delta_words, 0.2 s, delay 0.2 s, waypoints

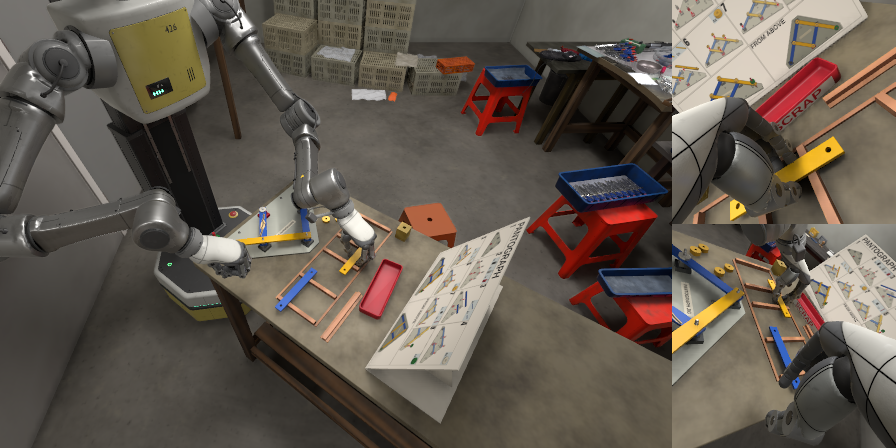R -231 714 467, 0 100 0, 99 0 16, 16, tips 15 28 134, 16 74 135, 7 47 80, -11 43 71. L 77 801 580, 0 100 0, -82 0 57, 17, tips 16 -32 134, 26 -65 136, 7 -66 135, -11 -46 60. Base. Camera 822, 2 75 66, 100 -3 0

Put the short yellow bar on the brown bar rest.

R right 0 ccw 1 open 1t500499500i500500500m500500501r500500500 L right 0 tipaway 0 open 2t500501500i501498500m500498500r500501501 B500500500
